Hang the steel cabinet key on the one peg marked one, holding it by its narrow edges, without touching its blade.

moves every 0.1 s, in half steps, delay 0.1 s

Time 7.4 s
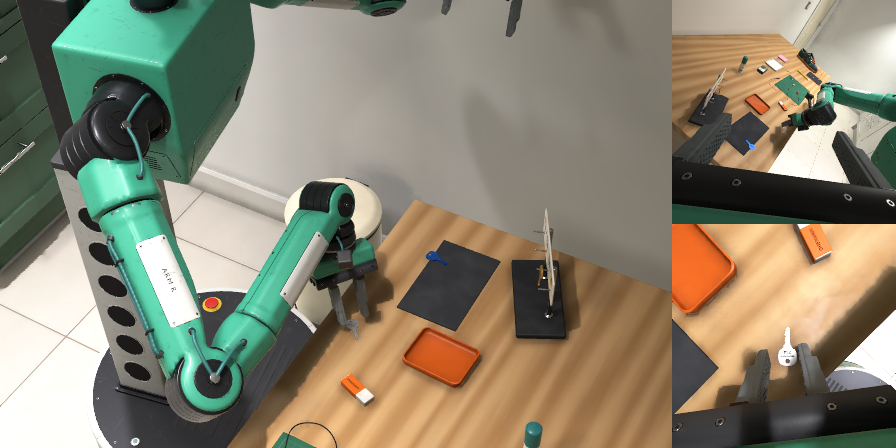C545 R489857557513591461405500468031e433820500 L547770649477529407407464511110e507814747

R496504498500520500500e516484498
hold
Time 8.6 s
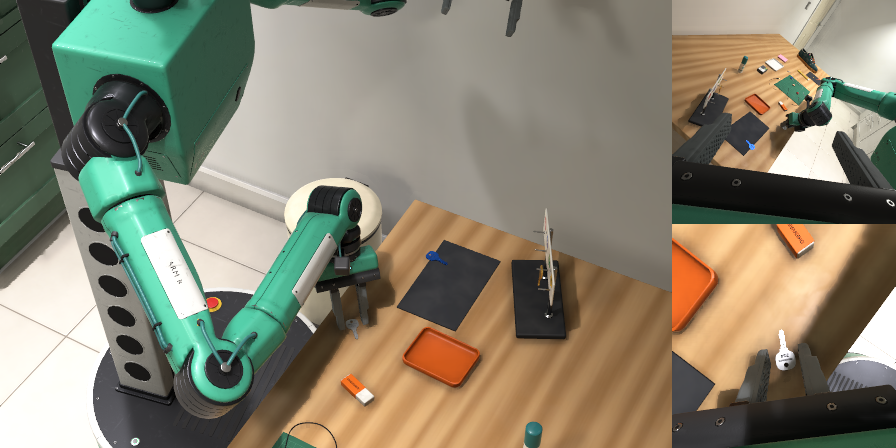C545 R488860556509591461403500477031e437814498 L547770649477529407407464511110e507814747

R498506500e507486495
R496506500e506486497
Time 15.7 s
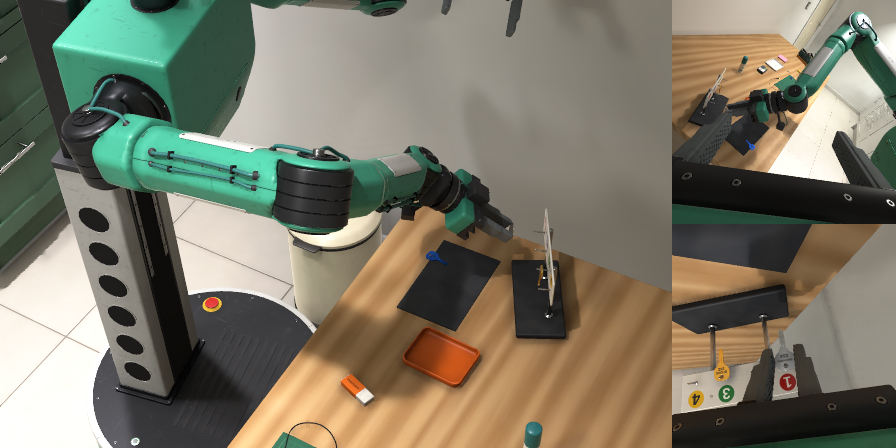C545 R558835586576565499502499600021e477746521 L547770650477529407407464511110e507815747

hold
R498498500
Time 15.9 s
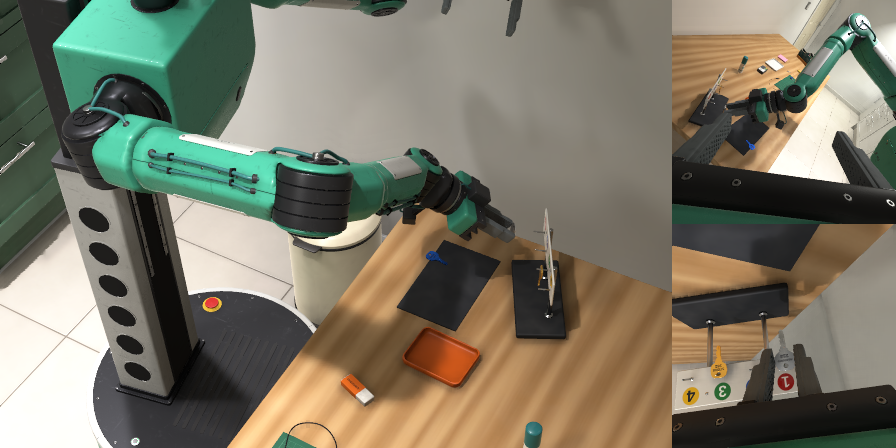C545 R559835585576565500501500600021e477747521 L547770649477529407407464511110e507814747

R498498500500500500500
R500498500
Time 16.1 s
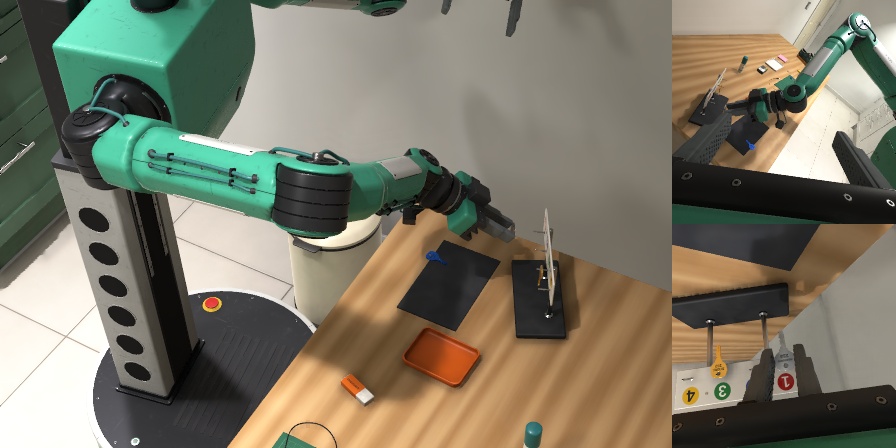C545 R559835585576565500501500600021e477747521 L547770650477529407407464511110e507814747

R506500497
R515500494
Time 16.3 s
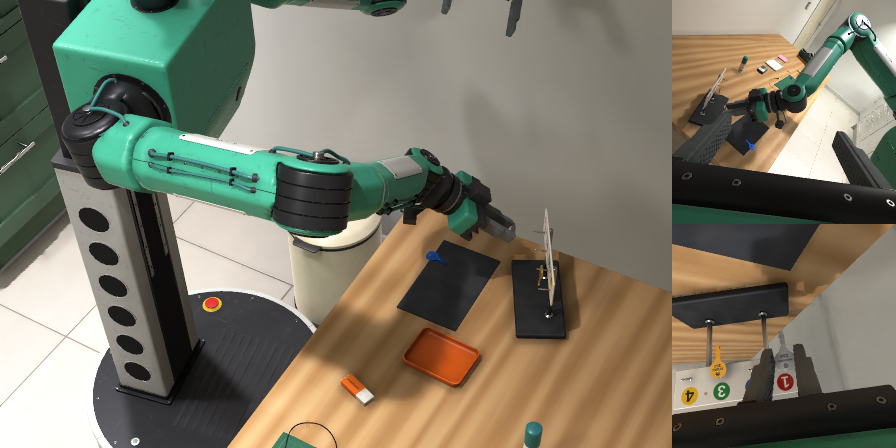C545 R560835585576565500501500600021e477747521 L547770650477529407407464511110e507814747

R521502492
R521502492
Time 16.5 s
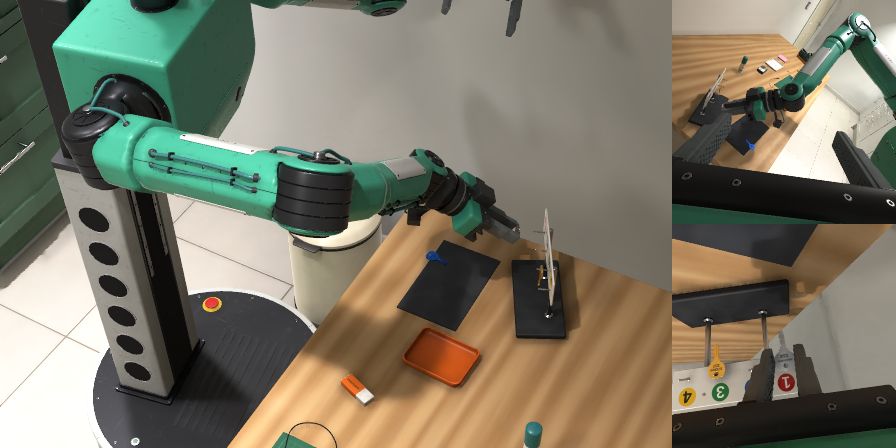C545 R562835584576565500501500600021e477747522 L547770649477529407407464511110e507814747

R515502496
R510500497
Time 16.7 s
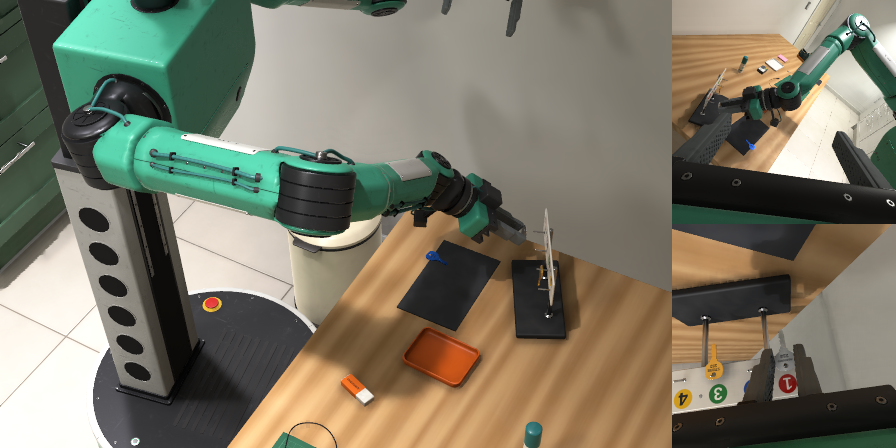C545 R564836584576565500501500600021e478748522 L547770650477529407407464511110e507814747

R504500498
hold
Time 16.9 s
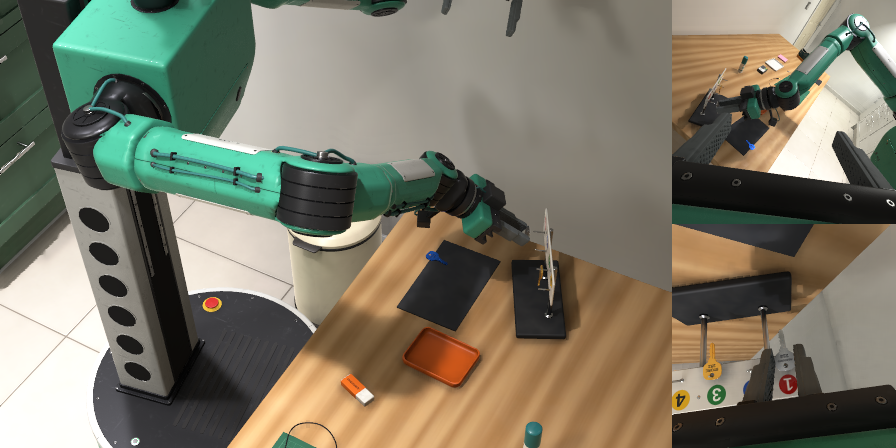C545 R565836584576565500501500600021e478748522 L547770650477529407407464511110e507814747

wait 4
R496496500
hold
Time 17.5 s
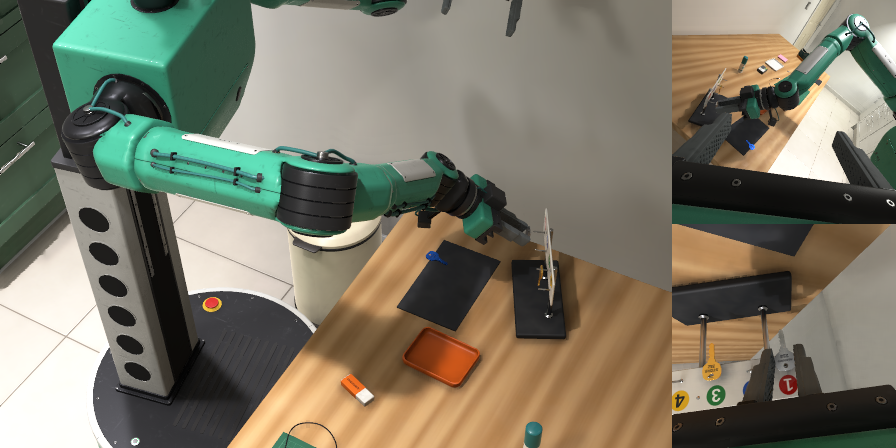C545 R565836584576565500501500600021e478748522 L547770650477529407407464511110e507814747

hold
hold
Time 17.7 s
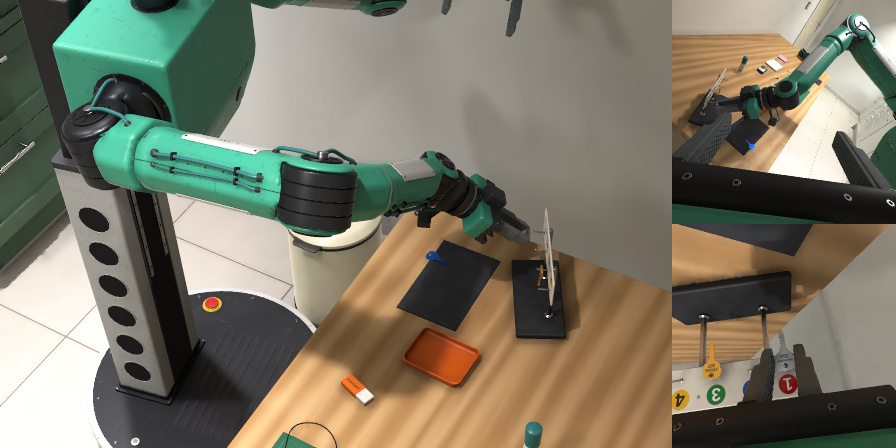C545 R565836584576565500501500600021e478748522 L547770650477529407407464511110e507814747

R498498498
R500498498
R502498498
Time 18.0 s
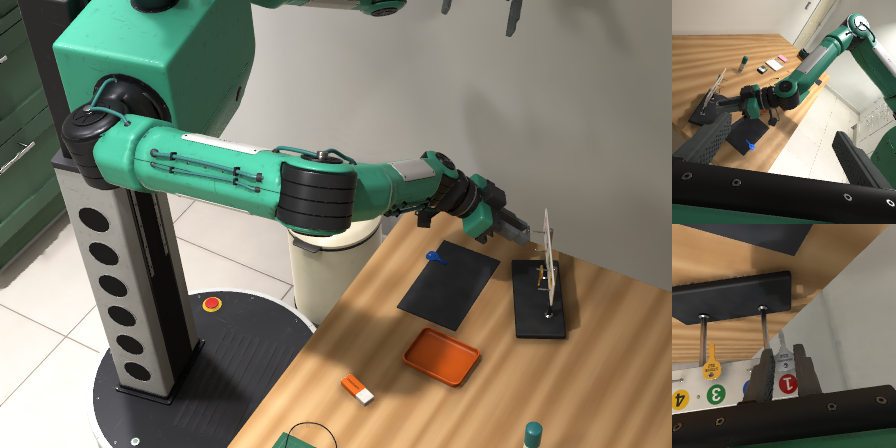C545 R565836584576565500501500600021e478748522 L547770650477529407407464511110e507814747

R504500498
R504500498
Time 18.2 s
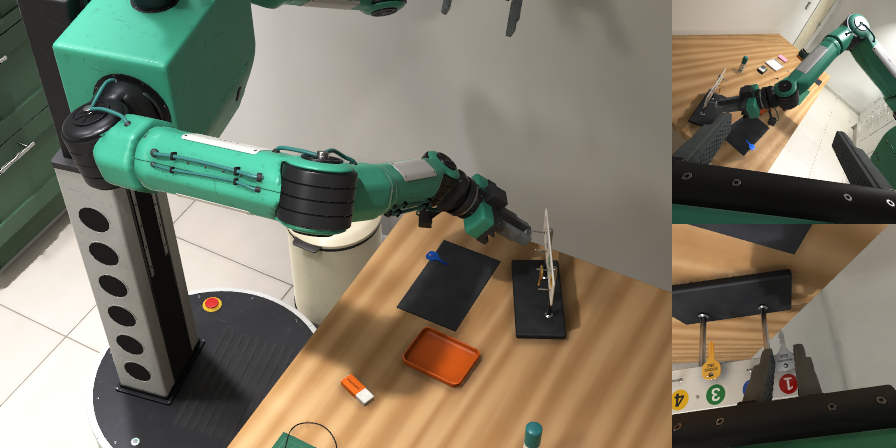C545 R566836584576565500501500600021e478748523 L547770650477529407407464511110e507814747

R504500498
R504498498
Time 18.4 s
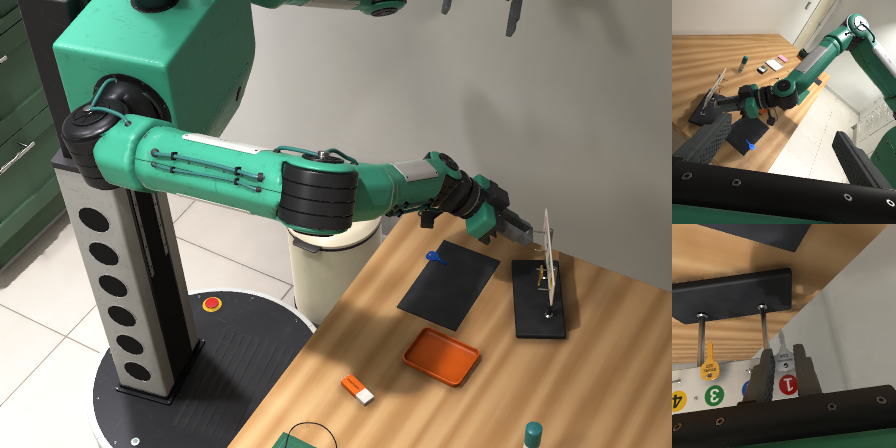C545 R567836584576565500501500600021e479748523 L547770650477529407407464511110e507814747

R504498498
R504498498
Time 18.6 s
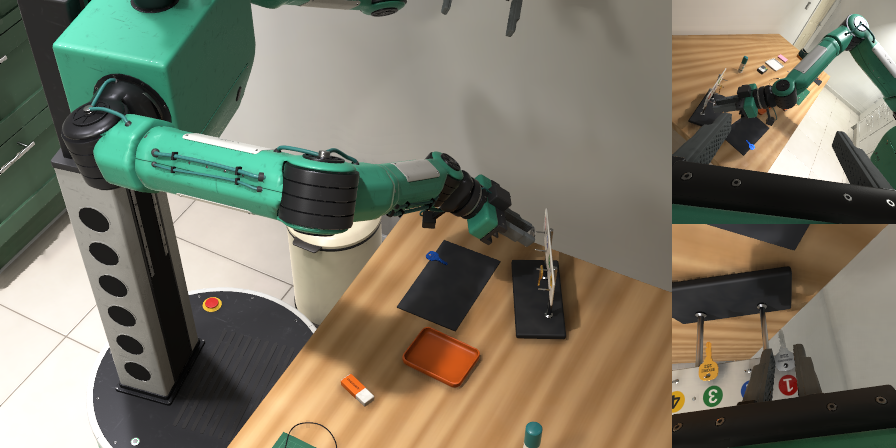C545 R567836584576565500501500600021e479748523 L547770650477529407407464511110e507814747

R504500498
R504500496
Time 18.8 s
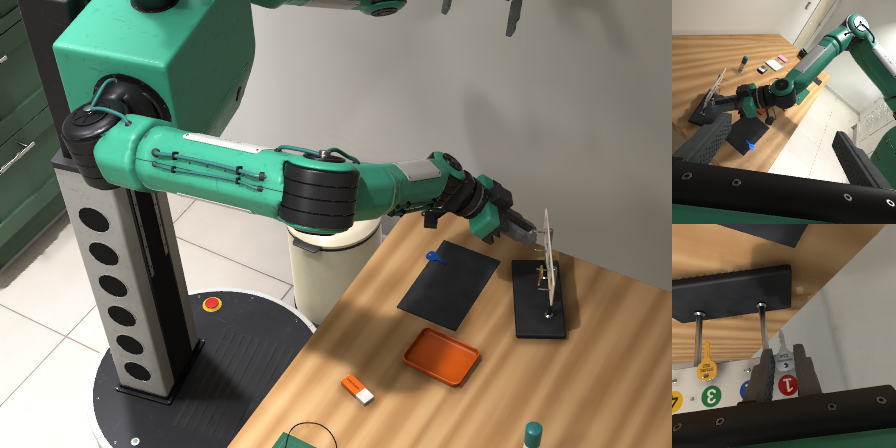C545 R568836584576565500501500600021e479748524 L547770650477529407407464511110e507814747

R504500496
R502498498
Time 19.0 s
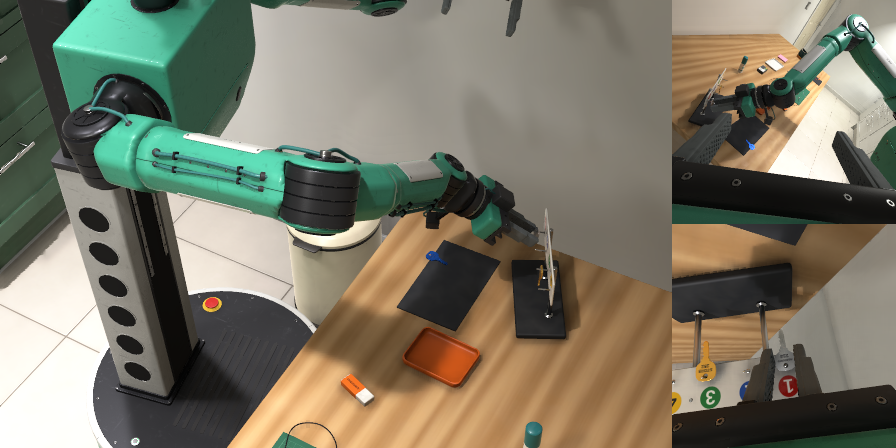C545 R569837583576565500501500600021e479749524 L547770650477529407407464511110e507814747

hold
hold
hold
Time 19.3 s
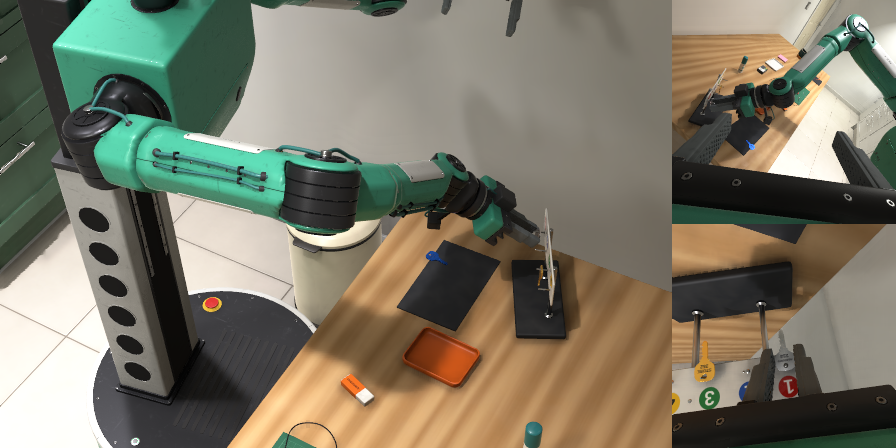C545 R569837583576565500501500600021e479749524 L547770650477529407407464511110e507814747

hold
R498500500500500500511
hold
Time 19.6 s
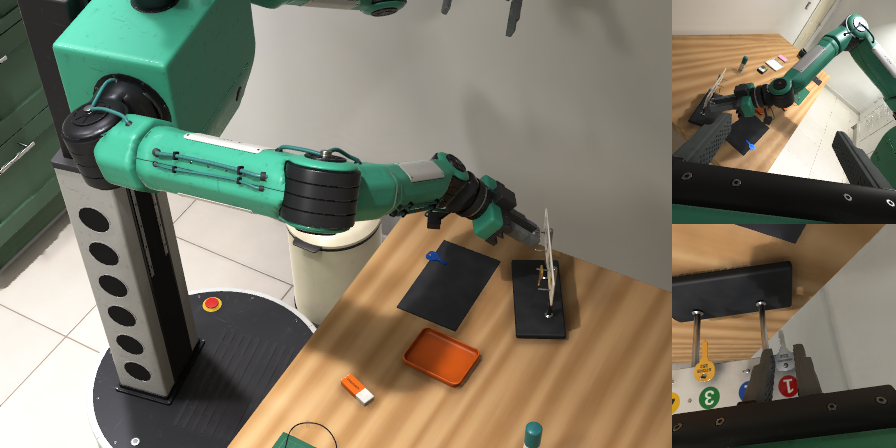C545 R569837584576565500501500600022e479749524 L547770650477529407407464511110e507814747

hold
hold
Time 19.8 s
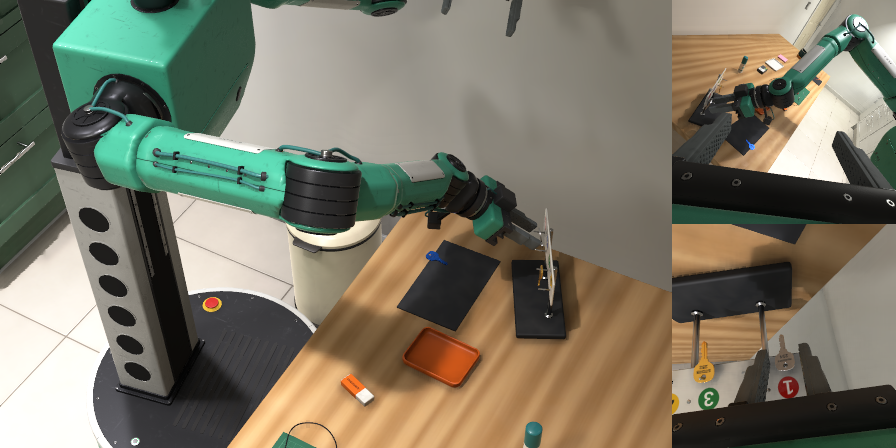C545 R569837584576565500501500600032e479749524 L547770650477529407407464511110e507814747

R494498497
R486496498
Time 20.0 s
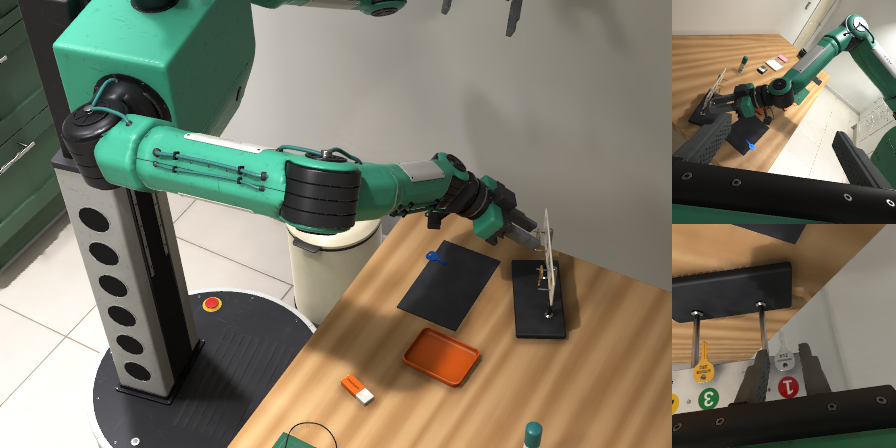C545 R569837584576565500501500600032e479749524 L547770650477529407407464511110e507814747

R472492501
R449486504
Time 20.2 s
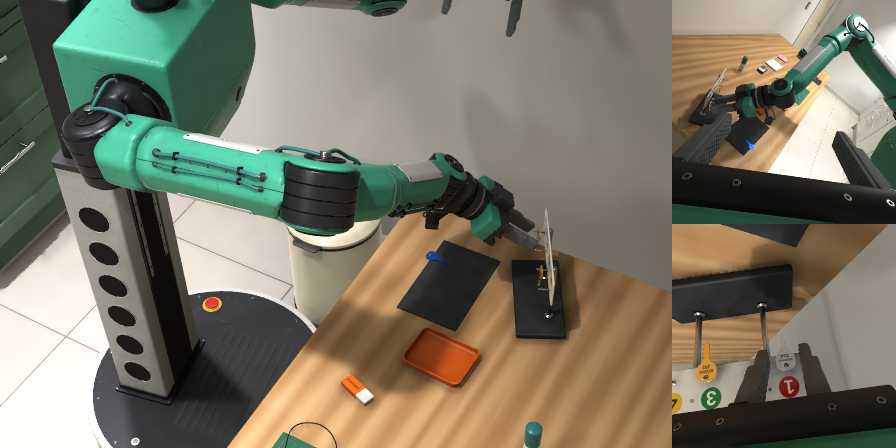C545 R567836584576565500501500600032e478748523 L547770650477529407407464511110e507814747

R431478504
R421466505
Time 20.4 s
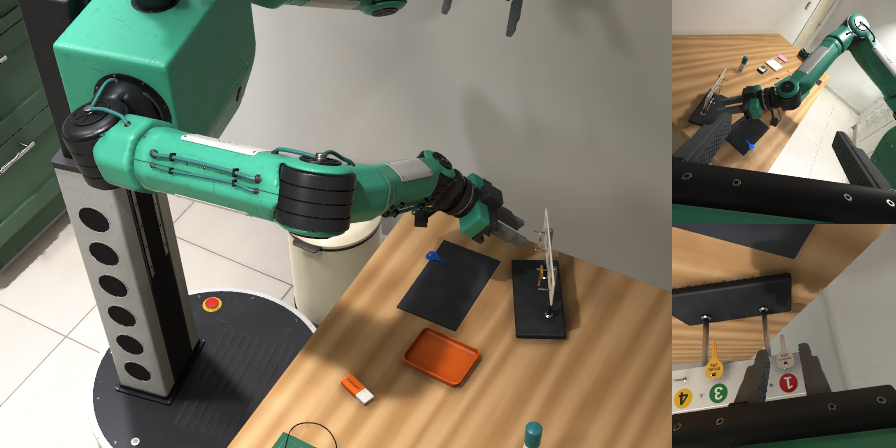C545 R560834584576565500501500600032e476747520 L547770650477529407407464511110e507814747

R421458505
R435460504e478466483
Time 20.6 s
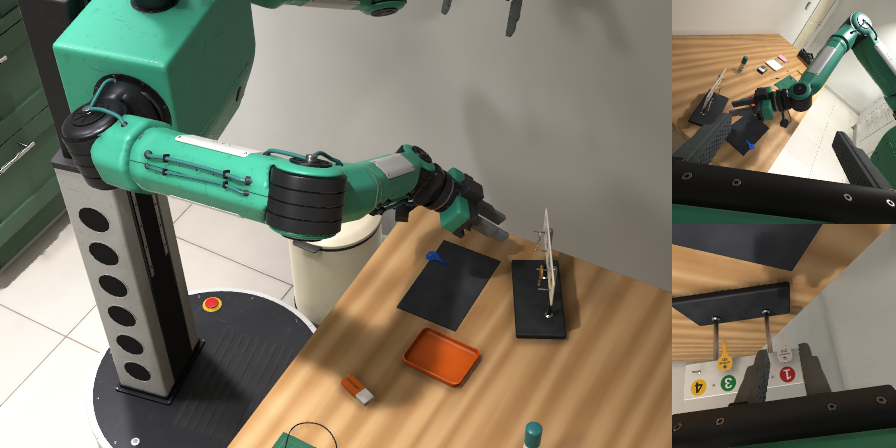C545 R551830585576565500501500600032e473743517 L547770649477529407407464511110e507814747

R457468503e487472494
R478482501
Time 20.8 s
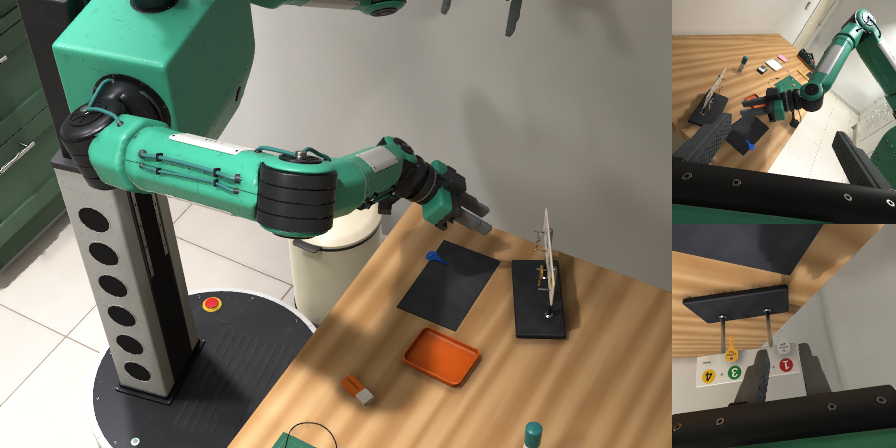C545 R547827585576565500501500600032e471740516 L547770650477529407407464511110e507814747

hold
hold
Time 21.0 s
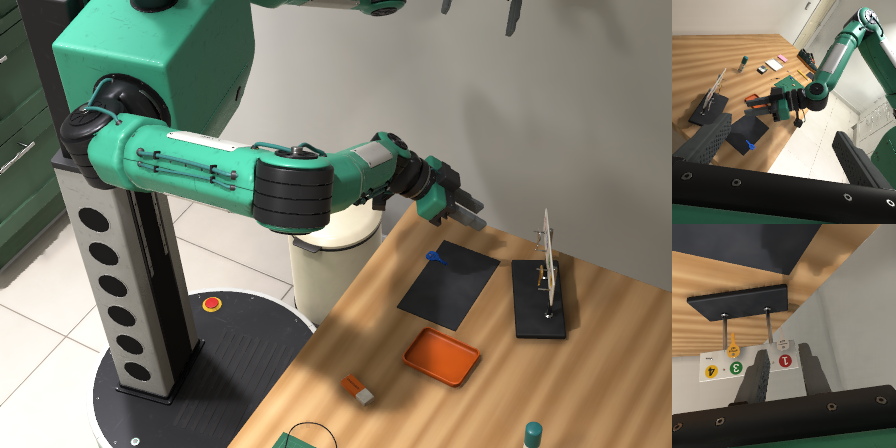C545 R546826586576565500501500600032e471739516 L547770650477529407407464511110e507814747

hold
hold
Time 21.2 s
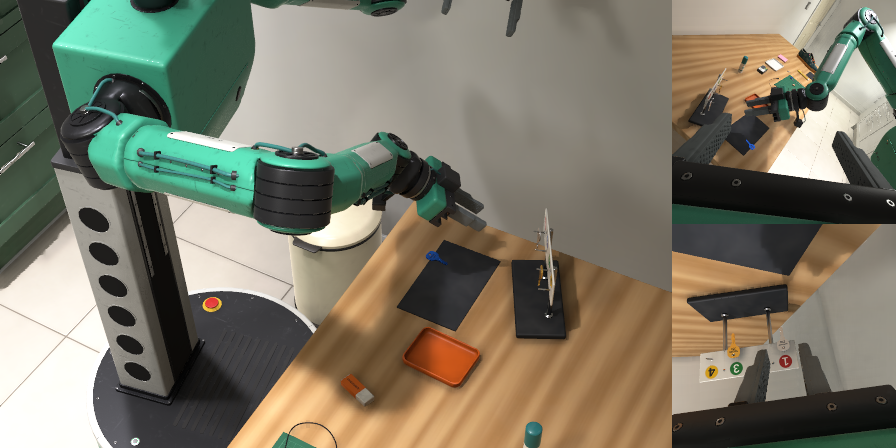C545 R546826585576565500501500600032e471739516 L547770649477529407407464511110e507814747

hold
hold
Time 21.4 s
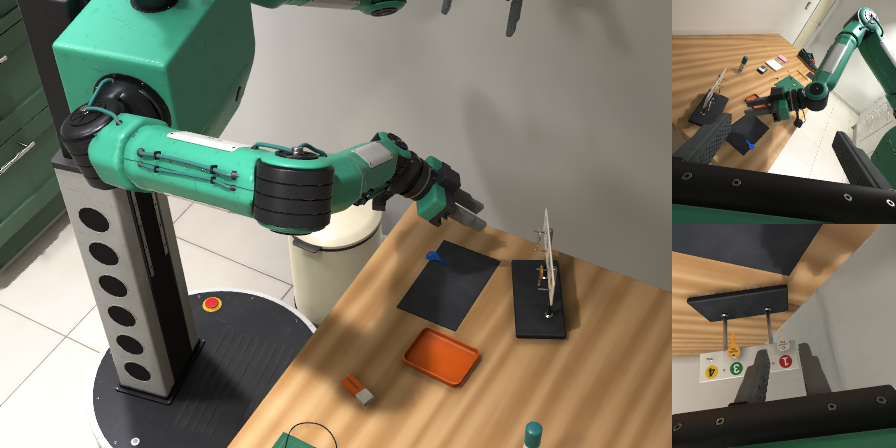C545 R546826586576565500501500600032e471739516 L547770649477529407407464511110e507814747

R498498498
hold
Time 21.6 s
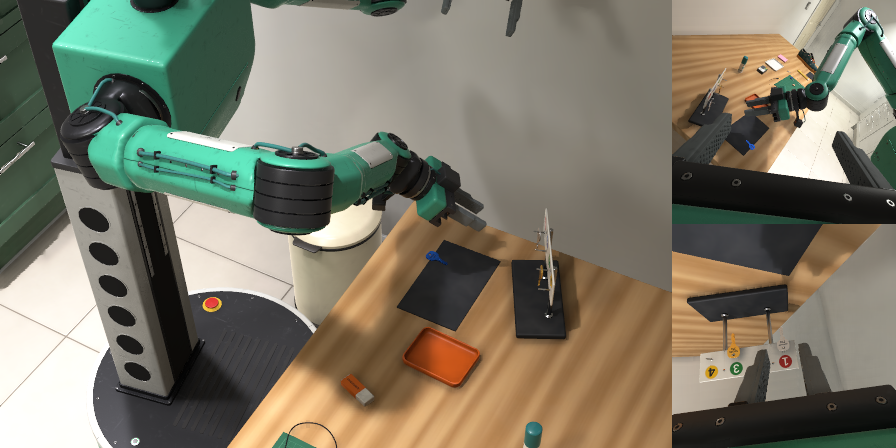C545 R546826586576565500501500600032e471739516 L547770650477529407407464511110e507814747

hold
hold
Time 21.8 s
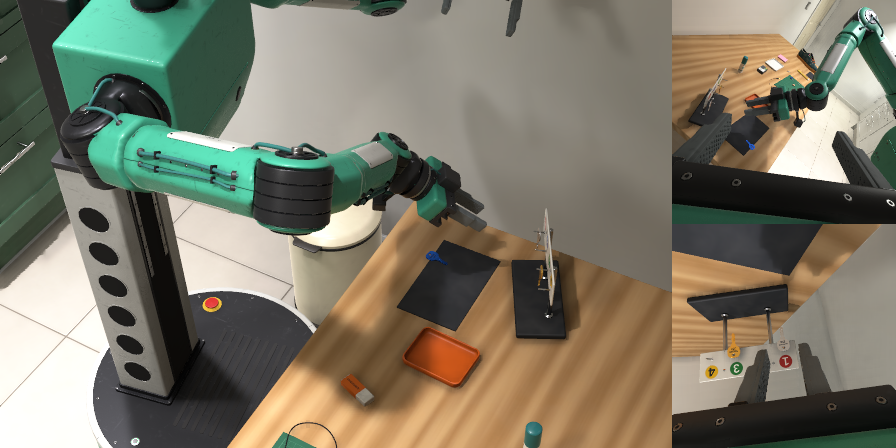C545 R546826585576565500501500600032e471739516 L547770650477529407407464511110e507814747

done
